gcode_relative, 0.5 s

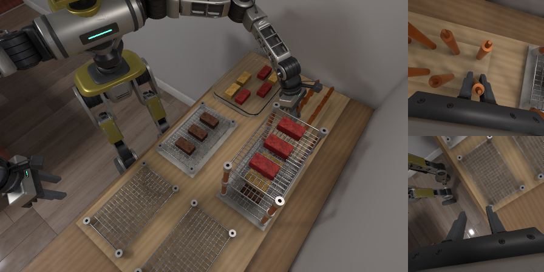R 428 -301 205, 1 34 -94, 100 -4 0, 42. L 565 492 63, 41 13 -90, 31 -95 0, 15. Base. Camera 840 -101 828, -44 28 -85, 56 83 -1

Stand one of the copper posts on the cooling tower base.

T2 G91 G1 X-13.8 Y-28.1 Z64.6 A0.0 B0.0 C0.0 S0.5
